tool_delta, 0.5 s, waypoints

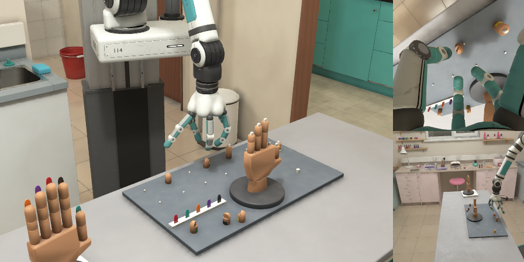R 32 585 1180, 0 100 0, 70 0 -71, 44, tips 0 -30 146, 113 -37 129, 18 24 146, -18 24 147, -112 -36 129. Base. Camera 685, 0 43 90, 100 -1 0

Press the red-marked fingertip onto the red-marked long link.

R500500512500500500501t500500500i499500500m500500500r501499499l501500500 B500500500
